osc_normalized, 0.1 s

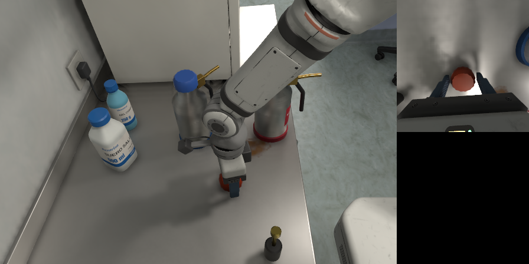R 227 438 12, 0 0 -100, 98 21 0, 64. Camera -150 416 622, 65 13 -75, 6 -99 -12

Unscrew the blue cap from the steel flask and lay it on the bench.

[0.002, 0.002, 0.017, 0.000, 0.000, 0.000, -0.17]
